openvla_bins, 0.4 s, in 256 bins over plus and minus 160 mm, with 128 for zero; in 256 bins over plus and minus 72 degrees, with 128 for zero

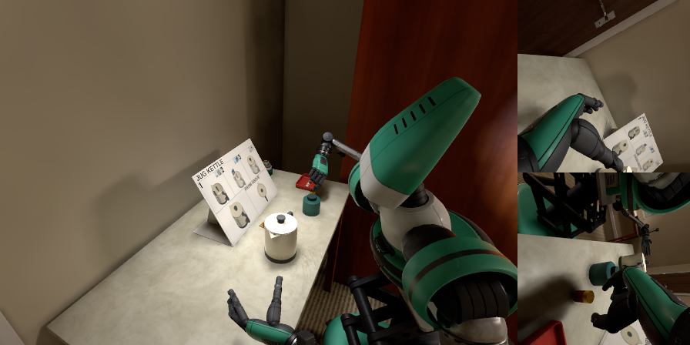R 250 56 1234, -46 80 39, 6 47 -88, 30, tips 15 16 124, 15 78 126, 6 44 74, -10 40 66, -22 39 60. L -7 272 625, -15 -57 81, 95 -31 -4, 96, tips 15 12 123, 21 -106 124, 4 -106 125, -13 -107 122, -28 -104 102. Base. Camera 705, -2 -89 -46

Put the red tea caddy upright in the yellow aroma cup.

129 128 128 129 127 127 79 128 128 128 128 128 128 128 128 128 128 128 128 128 128 128 128 128 128 128 128 128 255 128 128 128 128 128 128 128 128 128 128 128 128 128 128 128 128 128 128
